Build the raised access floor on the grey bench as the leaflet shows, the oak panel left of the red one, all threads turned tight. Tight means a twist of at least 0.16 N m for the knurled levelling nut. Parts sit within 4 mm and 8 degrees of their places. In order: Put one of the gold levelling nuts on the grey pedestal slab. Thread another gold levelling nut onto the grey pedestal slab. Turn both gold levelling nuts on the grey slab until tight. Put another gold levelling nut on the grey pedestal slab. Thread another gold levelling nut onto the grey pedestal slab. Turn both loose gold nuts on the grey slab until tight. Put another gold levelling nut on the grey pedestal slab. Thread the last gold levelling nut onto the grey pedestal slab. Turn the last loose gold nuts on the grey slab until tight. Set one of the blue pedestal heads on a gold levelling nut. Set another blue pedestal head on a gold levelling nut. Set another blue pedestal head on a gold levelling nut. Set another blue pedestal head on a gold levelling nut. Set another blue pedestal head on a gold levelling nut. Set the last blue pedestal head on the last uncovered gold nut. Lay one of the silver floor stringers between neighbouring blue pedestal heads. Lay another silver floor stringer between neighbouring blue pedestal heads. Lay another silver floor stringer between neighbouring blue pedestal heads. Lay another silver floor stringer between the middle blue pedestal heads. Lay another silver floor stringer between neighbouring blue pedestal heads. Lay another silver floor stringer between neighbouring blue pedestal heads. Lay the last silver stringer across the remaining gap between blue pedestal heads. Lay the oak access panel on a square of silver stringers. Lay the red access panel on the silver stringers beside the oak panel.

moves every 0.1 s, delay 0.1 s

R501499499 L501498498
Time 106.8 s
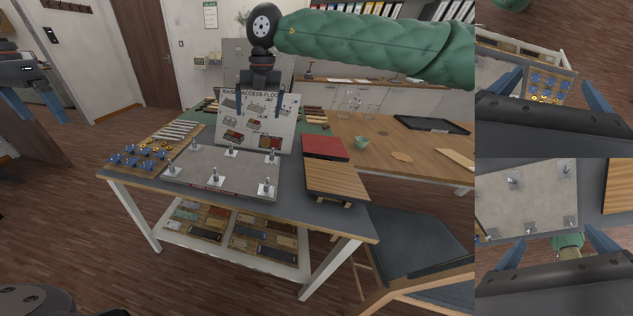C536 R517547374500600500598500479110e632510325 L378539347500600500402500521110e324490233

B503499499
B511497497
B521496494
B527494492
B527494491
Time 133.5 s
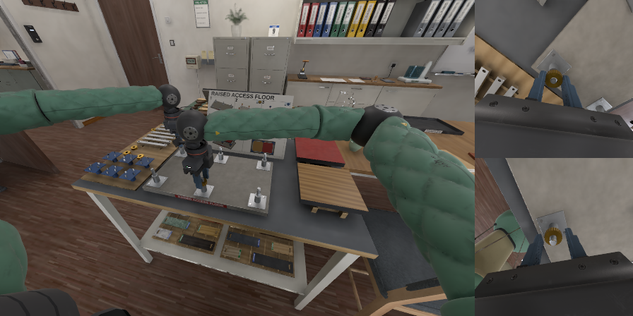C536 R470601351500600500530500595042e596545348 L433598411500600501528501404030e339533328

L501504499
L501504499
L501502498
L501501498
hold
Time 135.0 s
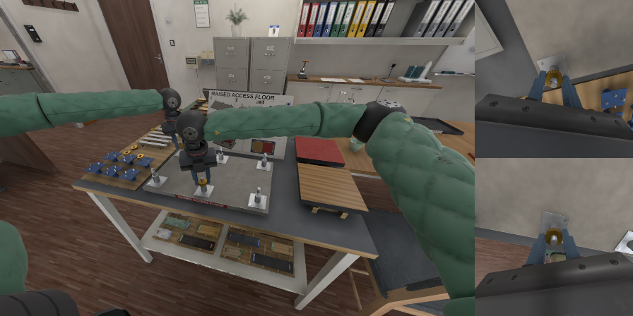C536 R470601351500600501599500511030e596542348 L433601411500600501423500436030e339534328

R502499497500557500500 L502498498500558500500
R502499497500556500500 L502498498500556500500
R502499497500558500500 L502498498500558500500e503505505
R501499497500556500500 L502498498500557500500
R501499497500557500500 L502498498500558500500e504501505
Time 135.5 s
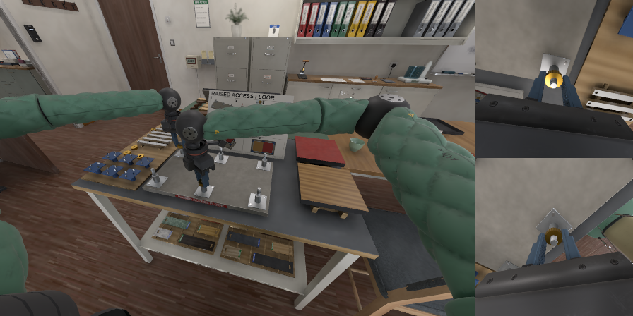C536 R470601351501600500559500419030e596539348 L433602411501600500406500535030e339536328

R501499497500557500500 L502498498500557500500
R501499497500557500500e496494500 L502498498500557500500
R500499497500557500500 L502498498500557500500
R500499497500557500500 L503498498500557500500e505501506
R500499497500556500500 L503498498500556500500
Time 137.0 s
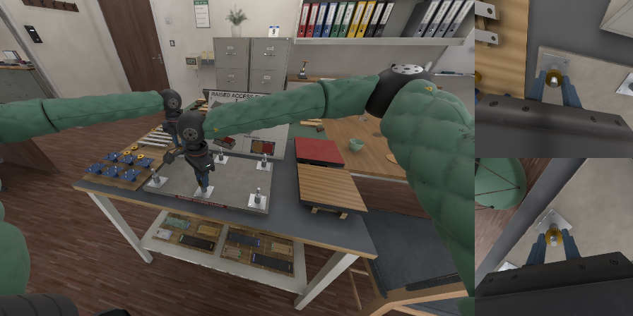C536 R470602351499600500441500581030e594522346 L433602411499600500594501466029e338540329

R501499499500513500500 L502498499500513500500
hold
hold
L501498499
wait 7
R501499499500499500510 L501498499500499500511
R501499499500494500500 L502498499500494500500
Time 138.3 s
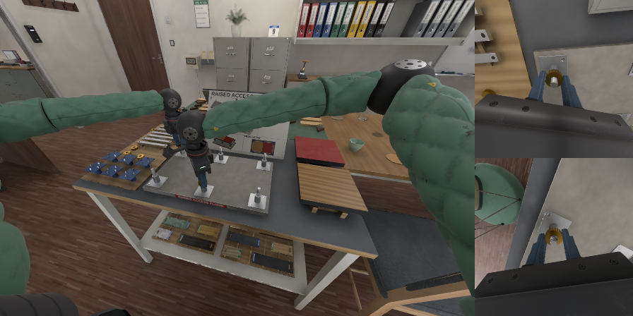C536 R470602351499600500458500591030e593520345 L433602412499600500585500448029e338540329

R501499499500486500500 L502498499500486500500
R501499499500469500500 L502498499500469500500
R500498499500453500500 L501498499500453500500e503500504
R500498499500445500500 L500499498500446500500
R501499499501443500500 L500498498500443500500e504498504
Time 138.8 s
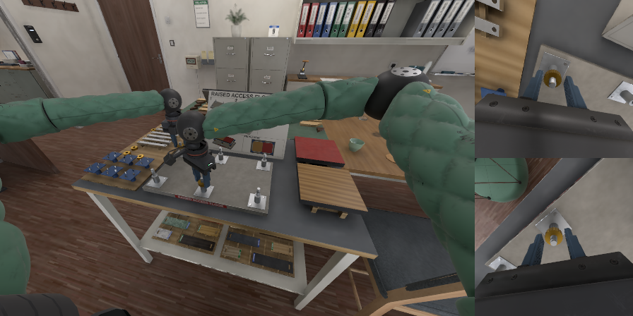C536 R470602351500600499418500557040e594524346 L433602412500600499600500498040e338540329

R501500498501442500500 L500499498500442501500
R501498498500443500500 L501497499500443501500
R501498499500443500500 L501498499500443500500e503500504
R500499499500443500500 L501498499500443500500
R500498499500443500500 L501498499500443500500e504497504
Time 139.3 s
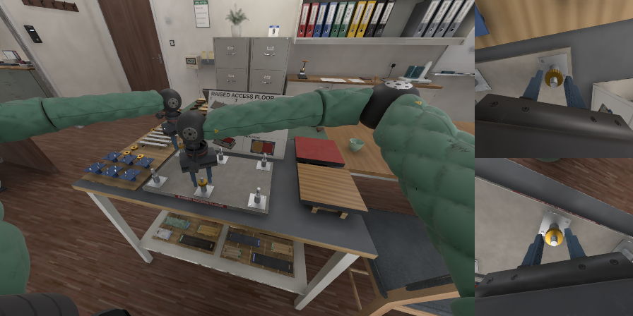C536 R470602351500600499410500457040e594531347 L433602411500600499552501586040e338539329

R501499499500442500500 L501498499500442500500
R501499499500444500500e499512502 L501497499500443500500
R501498499500443500500 L501498499500443500500
R500498499500443500500 L501498499500443501500e503499504
R501499499500443500500 L501498499500444501500
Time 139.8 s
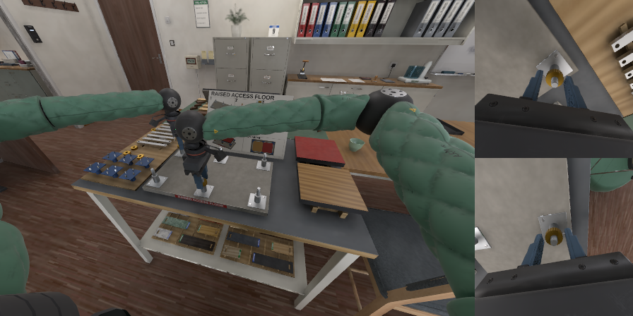C536 R470601351501600500502500400040e595536348 L433602411501600499443501582040e338538328

R501499499500443500500 L501498499500443500500e504497504
R501499499500444500500 L500499499500444500500
R501498499500443500500 L500498499500442500500
R501498499500443500500 L501498498500443500500e503500504
R500499499500443500500 L501498498500444500500
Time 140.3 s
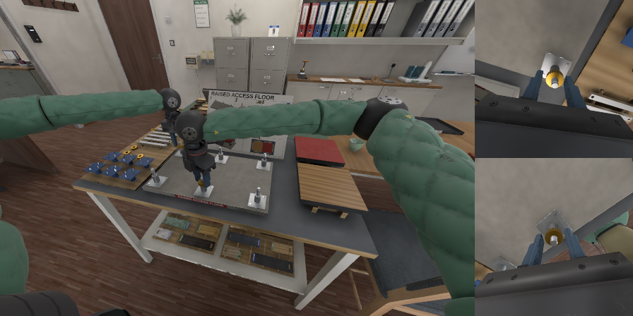C536 R470601351501600500582500443040e595540348 L433602412501600500400501501040e338537328

R500499498500443500500 L501498499500443500500e504496504
R501499498500443500500 L500499499500443500500
R501498499500447500500 L500498499500446501500
R501499499500466500500 L500498499500466501500
R500499499500487500500 L501498499501487500500
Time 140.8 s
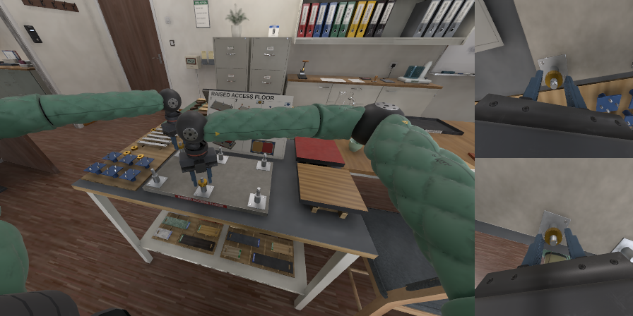C536 R470602351500600501593500537040e595544349 L433602411500600500444500417040e338536328

hold
hold
R501498499500506500480 L501498499500506500480
R501498499500514500500e498498500 L501498499500514500500e503500504
R501499499500530500500 L501498498500530500500
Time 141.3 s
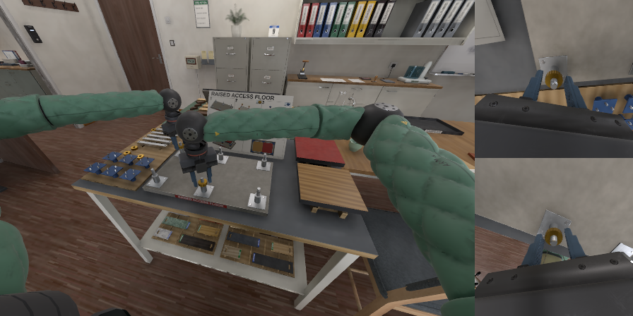C536 R470602351500600500593500537040e595544349 L433602412500600501443501418040e338536328

R501499499500545500500 L501498498500545500500e503501504
R501499499500552500500 L501498498500553500500
R501499499500554500500 L501498498500555500500
R501499499500553500500 L501498498500554500500e503503504
R501499499500554500500 L501498498500555500500
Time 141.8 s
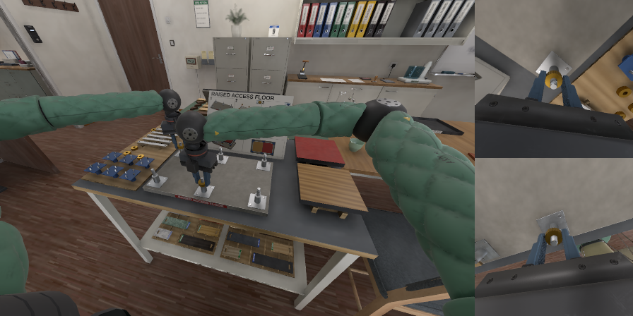C536 R470602351500600500589500455029e595541348 L433602411500600500401501488030e338537328

R501499499500554500500 L501498498500555500500e503502504
R501499499500553500500 L501498498500554500500
R501499499500553500500e497494500 L501498498500553500500
R501499499500554500500 L501498498500554500500e503502504
R501499499500553499500 L501498498500554500500
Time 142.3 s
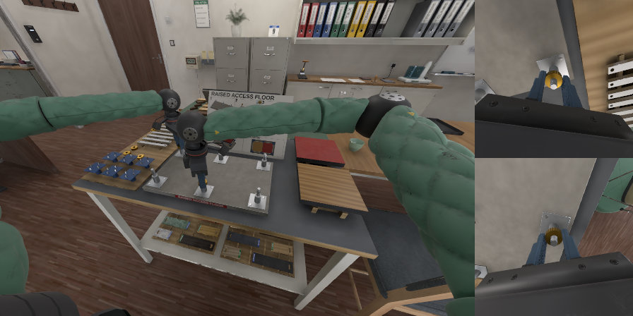C536 R470602351500600499512499401029e595538348 L433602411501600500436500577030e338538328

R501499499500554499500 L501498498500555500500
R501499499500553500500 L501498498500554500500e504502505
R501499499500553500500 L501498498500553500500
R501499499500555500500 L501498498500555500500
R501499499500554500500 L501498498500555500500e504501505
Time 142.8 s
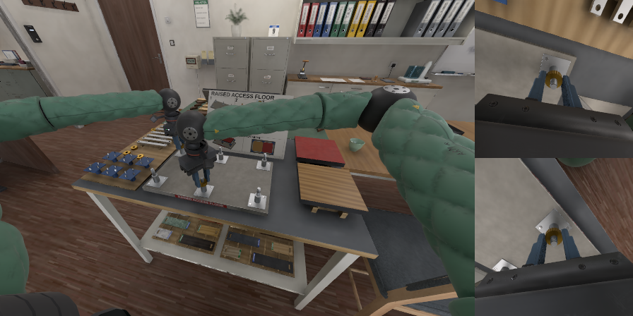C536 R470602351500600499424499435029e595533347 L433602412500600500530500595030e338538328

R501499499500553500500 L501498498500554500500
R501499499500553500500e497490499 L501498498500554500500
R501499499500554500500 L501498498500555500500
R501499499500553500500 L501498498500553500500e504501505
R501499499500554500500 L501498498500554500500
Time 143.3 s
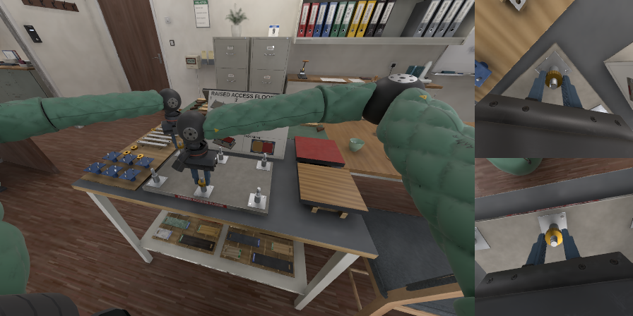C536 R470602351499600500404499527029e594527346 L433602412500600500596500527030e338539328

R501499499500554500500 L501498498500554500500
R501499499500553500500 L501498498500554500500e503503504
R501499499500551500500 L501498498500551500500
R501499499500532500500 L500498498500532500500
R501499499500511500500 L500498498500512500500
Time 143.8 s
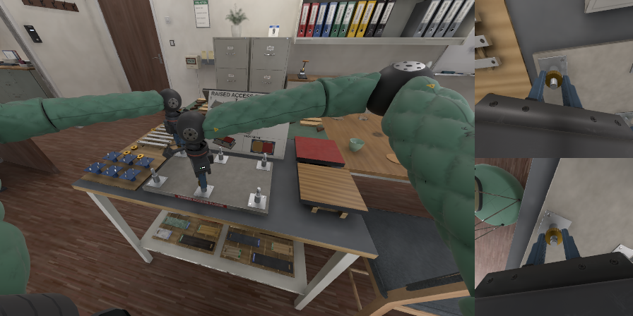C536 R470602351499600500465500594029e593521345 L433602412500600500579500439030e338540329

hold
hold
L501498499500500500500
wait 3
R501499499500494500511 L500498499500493501510
R501499499500486500500 L500498498500485501500
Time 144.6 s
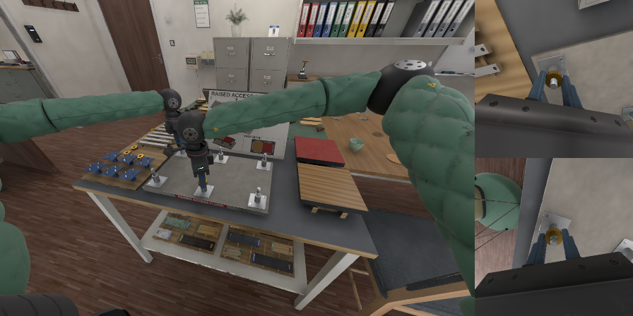C536 R470602351499600500468500595029e593520345 L433602412500600500576500435030e338540329

R501499499500469500500 L500498498500468500500
R501498499500452500500 L500498498500453500500e503498503
R500498499500444500500 L500498499500445500500
R501498499501443500500 L501497499500442500500
R501499499501444500500 L501498499500443500500e503500504
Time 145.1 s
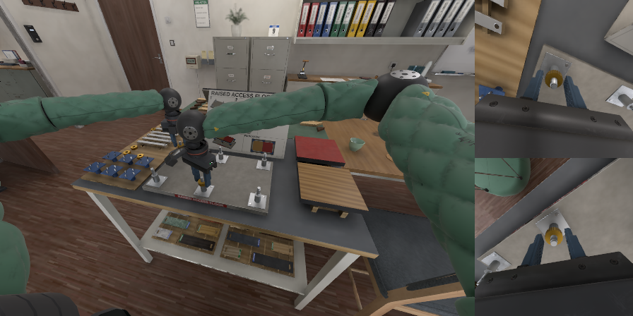C536 R470601351500600499413500549040e594525346 L433601412500600499600500503040e338539329

R501499498500443500500 L501498498500443500500
R500499498500444500500 L501498498500444501500
R500499499500444500500 L501499499500444501500e503499504
R501498499500443500500 L501498499500443500500
R501498499500444500500e499511502 L501497499500444500500e502499503
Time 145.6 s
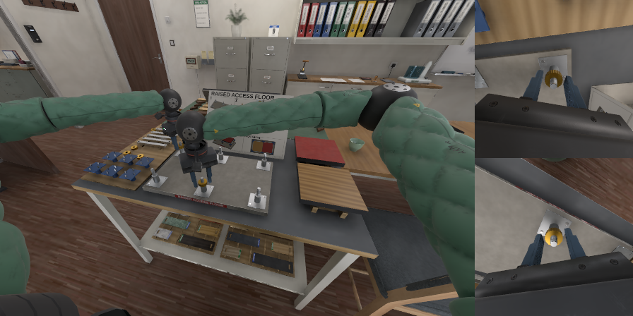C536 R470602351500600499414500448040e595532347 L433602412500600499546501589040e338539329

R501499499500444500500 L500499498500444500500
R501498499500444500500 L501498499500444500500e502500503
R501499499500444501500 L501499499500444500500
R500499499500443501500 L501498499500443500500e504497504
R501499499500443500500 L500499498500443500500
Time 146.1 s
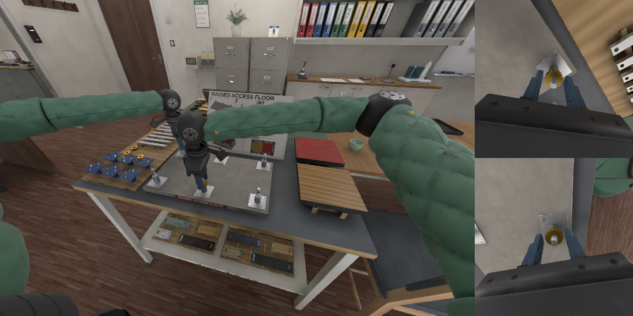C536 R470602351500600500502500400040e595537348 L433603412501600500446501584040e338539328

R501498499500444500500 L500497499500444500500
R500498499500443500500e498508501 L500498499500443500500e503499504
R500499499500443500500 L501498499500443500500
R501498498500444500500 L501497498500444500500
R501499499500446500500 L501498498500446500500e503500504
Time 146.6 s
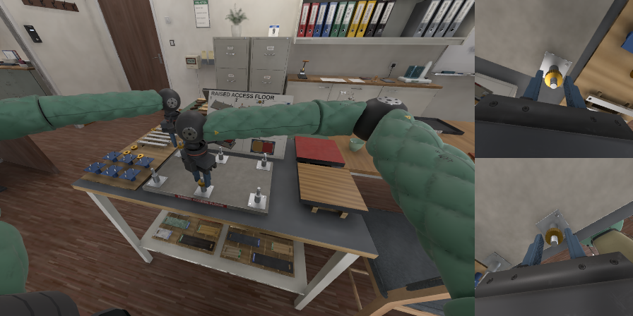C536 R470602351501600500588499452040e595540348 L433602412501600500400501496040e338537328

R501499499500446500500 L501499499500446500500
R500499499500448500500 L501498499500448500500e505496505
R500499499500464500500 L500499499500464500500
R501498499500485500500 L500497499500485500500
hold
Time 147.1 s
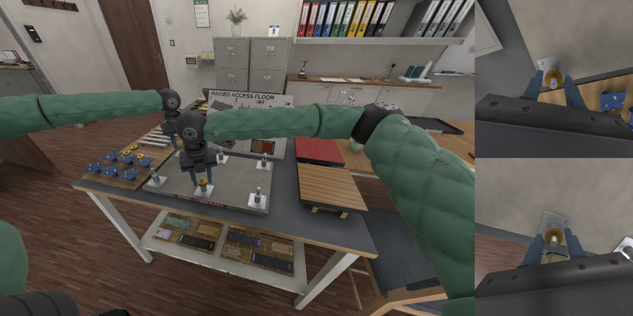C536 R470602351500600500595500530040e595543349 L433602412500600501434501425040e338536328

hold
R500499498501506500480 L501498499500506500480
R500499498501514500500 L501498499500515500500
R501498499500532500500 L501498499500532500500
R502498499500547501500e499497500 L501499499500547500500e503502504
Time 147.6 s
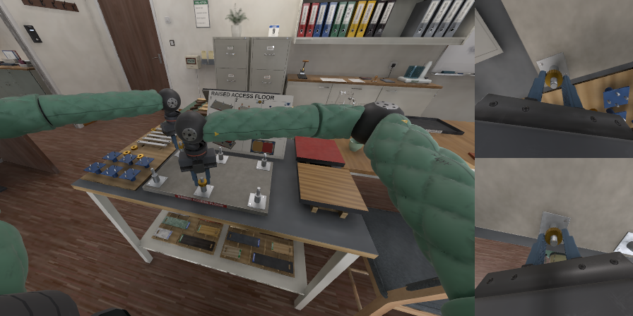C536 R470602351501600501599499517030e595543349 L433602412501600500424501435030e338536328

R502498499500555501500 L501499499501555500500
R502498499500558500500 L501499499501557500500
R502498498500558500500 L501499499500556500500e504502505
R502498498500557500500 L501499499500556500500
R502498498500557499500 L501499499500557500500
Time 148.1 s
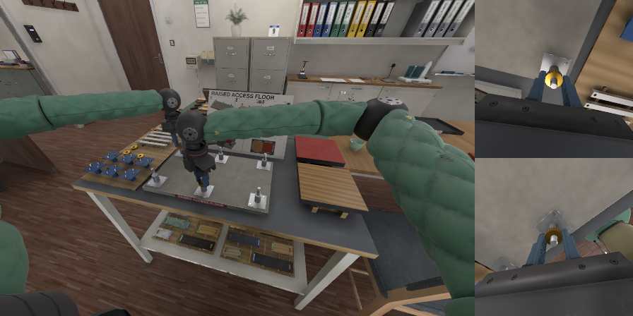C536 R470602351500600500566500425030e596540348 L433602412501600500405501530030e338537328

R502498498500557499500 L501499499500556500500e503504505
R502498497500558500500 L501499499500557500500
R501498497500557500500 L502499499500556500500e504500505
R501498497500556500500e495494500 L502499499500556500500
R501498497500558500500 L502499499500558500500
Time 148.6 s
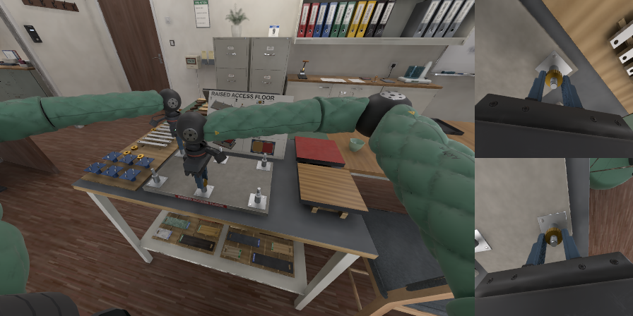C536 R470602351500600500468500405030e595537348 L433602412500600499478501597030e338538328

R501498497499557500500 L502499498500557500500
R501498497499557500500e496493500 L502499498500556500500e503505504
R500498497500557500500 L502499498500556500500
R500498497500557500500 L502499498500557500500e504502505
R500498497499558500500 L502499498500558500500
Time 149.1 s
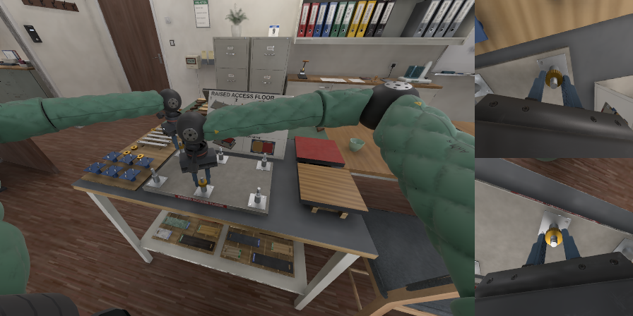C536 R470602351500600500402500480030e595531347 L433602411500600500573501568030e338539328

R500498498499557500500 L502499498500556500500e503502504
R500498498500557500500 L502499498500556500500
R500498498500556500500 L501499498500556500500
R500498498500557500500e495489499 L501499497499558500500e503502504
R500498498500553500500 L501499497500553500500
